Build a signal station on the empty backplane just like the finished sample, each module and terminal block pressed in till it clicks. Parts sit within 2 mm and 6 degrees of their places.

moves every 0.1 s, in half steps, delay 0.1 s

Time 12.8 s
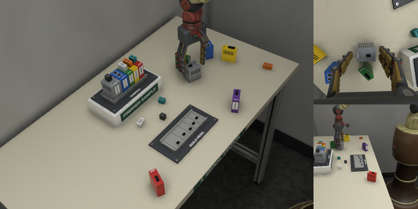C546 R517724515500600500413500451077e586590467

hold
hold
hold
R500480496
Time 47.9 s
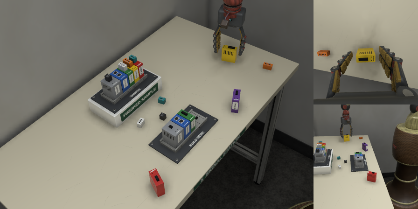C546 R554724536500600500409500541079e605583477

R501496498
hold
hold
hold
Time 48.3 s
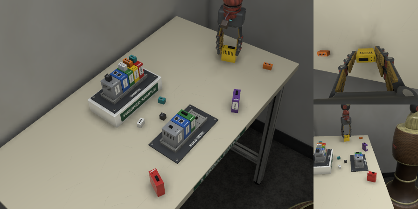C546 R554725536500600500409500541055e605583477

hold
hold
R497482489500498500500
R492470479500492500500
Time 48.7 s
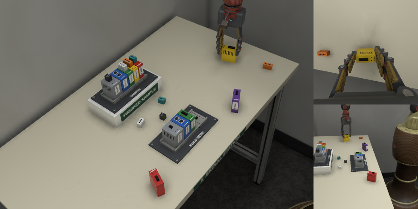C546 R554724536500600500409500541054e605583477

R480464455502474501490
R471468436500456500500
R466474428500440500500
R468480434500432500500
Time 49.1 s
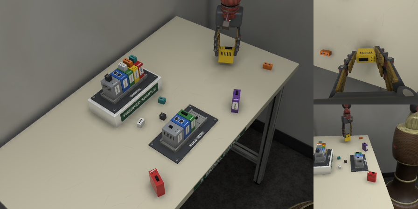C546 R549718526500600500402500519054e605578472

R473484437498428499500
R473484440498428499500
R473482440500428500500
R472482439500428500500
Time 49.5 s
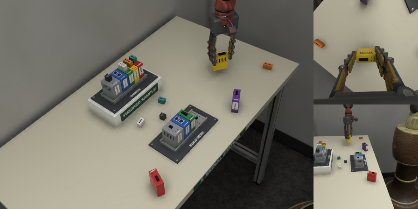C546 R543716514500600500405500469054e603575464

R472484439500426500500
R472486439500426500500
R471486440500428500500
R473484440498428499500
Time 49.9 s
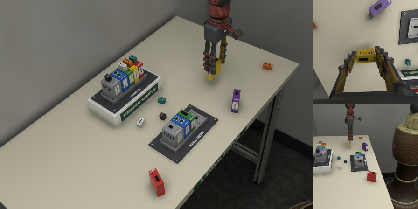C546 R537713501500600501434501425054e601573457

R473484440498428499500
R473486440499428502500
R472486441499428502500
R473486440500426500500
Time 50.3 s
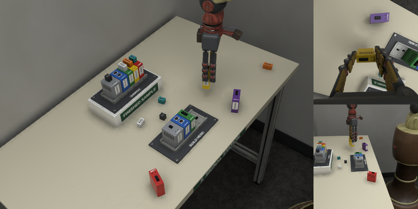C546 R530711489500600500479500402054e599571451

R472486441500426500500
R473488440500428500500
R472488441498428499500
R472488439498428499500
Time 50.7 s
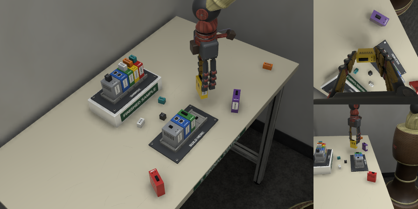C546 R524709477500600501531501405054e597570444

R471490436497430501500
R472492434499438502500
R472496439499456502500
R475504445500474500500
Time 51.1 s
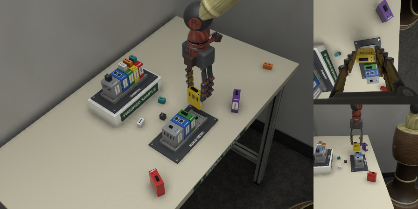C546 R517708464500600500571500429054e594570438

R483526462500488500500
R491542480
R497544493
R498530499
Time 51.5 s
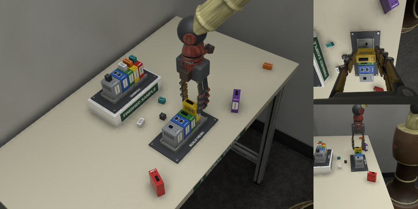C546 R513714457501600501576500435054e589573435

R503514499
hold
hold
hold
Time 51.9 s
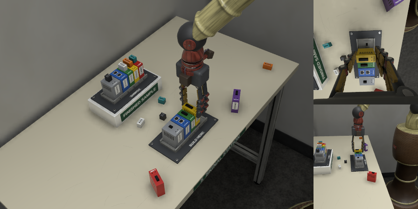C546 R513718456500600501576500435054e587576435

hold
hold
R502496504
R504496505
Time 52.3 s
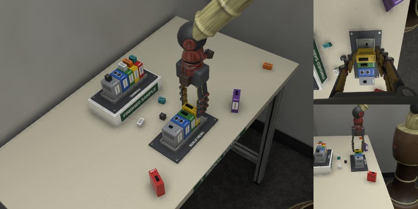C546 R513718456501600500576500435054e587576435

hold
hold
hold
R503496499
R502498497
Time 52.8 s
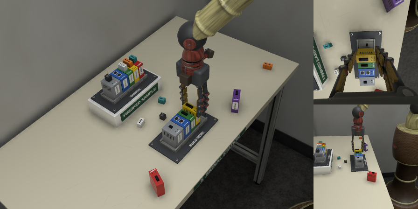C546 R513718457500600500576500435054e587576436

R502500497499502502500
hold
R503500502
R503502502
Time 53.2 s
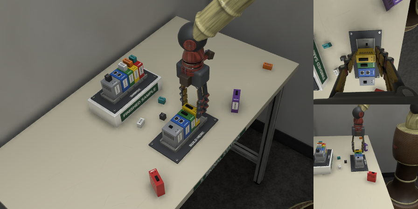C546 R513718456500600500575500434054e587576435

R503504499
R503504499
R503506499
R502504501
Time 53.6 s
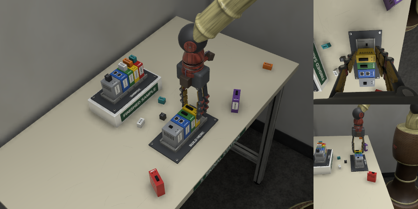C546 R513720456500600500575500434054e587576436

hold
R503500502
hold
hold
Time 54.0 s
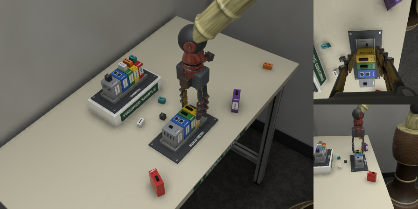C546 R513720456500600500576500434054e586577436

R502504501
R502510501500500500500
R502516501
R502520501
R503520499
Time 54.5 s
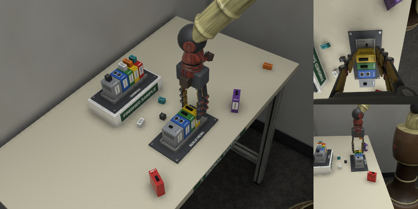C546 R513720456500600499576499435054e586578436

hold
hold
R502512501
R502504501500500500500
R502498501
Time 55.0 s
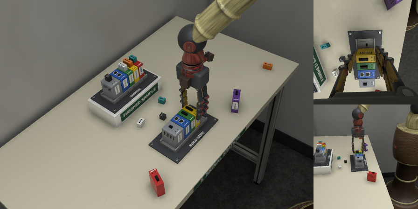C546 R513720456500600499576499435054e585578436

R502494501
hold
hold
R502496501
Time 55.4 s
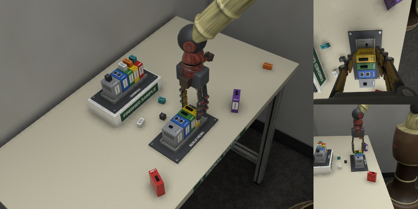C546 R513720456500600499576499435054e586577436

R502500501500500500514
hold
hold
hold
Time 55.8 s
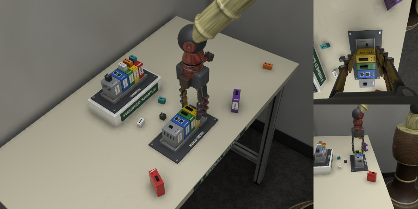C546 R513720456500600499576499435054e586577436

hold
hold
hold
hold
